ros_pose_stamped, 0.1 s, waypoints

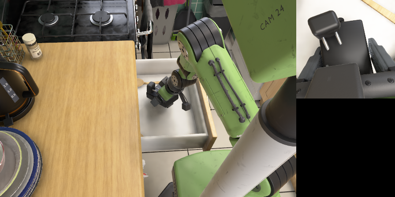R 440 173 69, 35 22 -91, 65 -76 7, 87. Camera -172 302 906, 58 -7 -81, -8 -100 3
pose: {position: {x: 0.4401, y: 0.1732, z: 0.0693}, orientation: {x: -0.914, y: -0.347, z: -0.205, w: 0.041}}
gripper: {position: 0.0865}

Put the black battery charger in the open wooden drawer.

pose: {position: {x: 0.4405, y: 0.1722, z: 0.0433}, orientation: {x: -0.913, y: -0.352, z: -0.204, w: 0.042}}
gripper: {position: 0.0770}
